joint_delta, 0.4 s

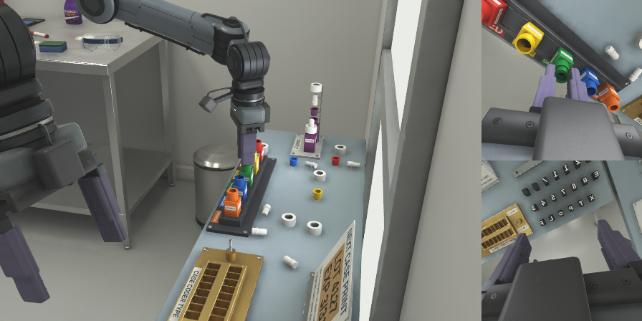R joints -19 -4 4 127 9 -87 -14, 379 -274 272, 34 0 -94, 0 -100 0, 94. L joints -25 4 16 103 -46 -75 76, 251 315 93, 0 0 -100, 69 -72 0, 20. Torso joints 758. Base. Camera 713 -544 586, -43 78 -46, 87 49 1

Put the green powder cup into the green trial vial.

R500500500501500499500500 L497497497498527502517510 B500500500
